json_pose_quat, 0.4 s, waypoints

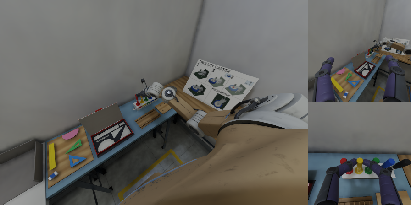R 595 -316 1002, 77 -2 -63, -3 -100 0, 11, tips 0 -13 145, 0 14 146. L 328 311 1227, 62 -78 -7, -78 -62 8, 126, tips 0 75 146, 0 -74 147. Base. Head -37 46. Camera 77 -46 1499, 56 -42 -72, -60 -80 0
{"right": {"position": [0.595, -0.316, 1.002], "rotation": [0.007, 0.904, -0.012, 0.428], "gripper": 0.011, "thumb": [0.000, -0.013, 0.145], "index": [0.000, 0.014, 0.146]}, "left": {"position": [0.328, 0.311, 1.227], "rotation": [0.322, 0.671, -0.292, 0.601], "gripper": 0.126, "thumb": [0.000, 0.075, 0.146], "index": [0.000, -0.074, 0.147]}, "base": [0.000, 0.000, 0.000], "head": [-0.641, 0.802]}

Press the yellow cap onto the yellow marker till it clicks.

{"right": {"position": [0.596, -0.317, 1.009], "rotation": [0.008, 0.905, -0.011, 0.424], "gripper": 0.000, "thumb": [0.000, -0.004, 0.141], "index": [0.000, -0.001, 0.140]}, "left": {"position": [0.329, 0.311, 1.227], "rotation": [0.321, 0.671, -0.292, 0.601]}, "head": [-0.640, 0.799]}
